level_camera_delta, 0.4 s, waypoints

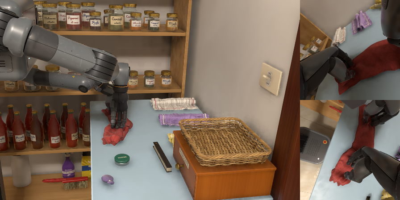R -128 581 1215, -8 70 -71, 9 72 69, 24, tips 17 27 124, 25 67 125, 6 69 124, -14 67 121. L -144 611 1414, 2 100 0, -90 2 -44, 14, tips 17 -31 123, 25 -61 124, 6 -63 124, -13 -57 121. Base. Camera 630, 1 36 93, 100 -4 0

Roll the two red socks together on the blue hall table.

R502478513516500498508t500496500i500504500m500503500r500504500 L500501500500500500501t500501500i500500499m500500500r500500500 B500500500
